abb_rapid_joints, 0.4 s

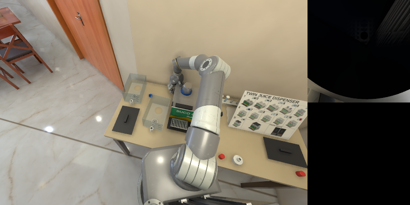R joints 31 71 35 69 -63 63 -97, 725 -156 56, 0 -6 -100, -4 100 -6, 36, tips 0 -31 176, 30 31 178, 0 29 178, -30 -16 151. Torso joints 822. Base. Camera 11 146 920, 56 -8 -82, -15 -99 0
MoveAbsJ [31.0,70.7,34.6,68.6,-63.1,62.8,-96.6], vmax, fine, tool0;
g_MoveTo 36.3;
Set_thumb [0.0,-31.0,175.9];
Set_index [30.3,30.8,178.2];
Set_middle [0.0,28.5,178.2];
Set_ring [-30.3,-16.3,151.5];
Set_torso [822.3];
Set_base [0.0,0.0,0.0];

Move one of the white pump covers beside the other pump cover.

MoveAbsJ [31.0,70.6,34.7,68.7,-63.1,62.7,-96.5], vmax, fine, tool0;
g_MoveTo 19.2;
Set_thumb [0.0,-23.1,175.9];
Set_index [30.3,30.2,178.2];
Set_middle [0.0,18.5,177.2];
Set_ring [-30.3,-16.7,152.0];
